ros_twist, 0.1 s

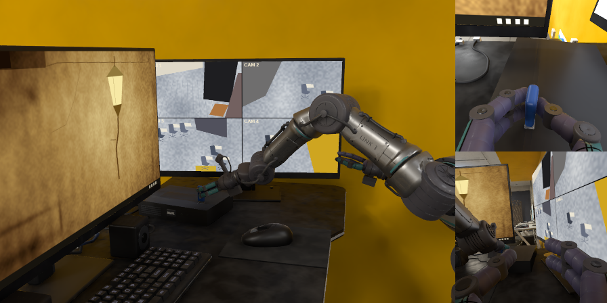R 332 113 154, 72 64 26, 67 -75 0, 22, tips 0 -17 96, 8 16 97, -8 16 96. L 494 416 75, 69 58 -43, 63 -78 -2, 2, tips 0 7 95, 8 -6 97, -8 -6 96. Camera -493 910 413, 85 -49 -21, -50 -87 -1

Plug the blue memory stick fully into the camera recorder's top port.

right_twist: {linear: {x: 0.000, y: 0.000, z: 0.000}, angular: {x: 0.00, y: 0.00, z: 0.00}}
right_gripper: {position: 0.022}
right_thumb: {thumb_x: 0.000, thumb_y: 0.000, thumb_z: 0.000}
right_index: {index_x: 0.000, index_y: 0.000, index_z: 0.000}
right_middle: {middle_x: 0.000, middle_y: 0.000, middle_z: 0.000}
left_twist: {linear: {x: 0.001, y: 0.001, z: -0.020}, angular: {x: 0.00, y: 0.00, z: 0.00}}
left_gripper: {position: 0.000}
left_thumb: {thumb_x: 0.000, thumb_y: 0.000, thumb_z: 0.000}
left_index: {index_x: 0.000, index_y: 0.000, index_z: 0.000}
left_middle: {middle_x: 0.000, middle_y: 0.000, middle_z: 0.000}
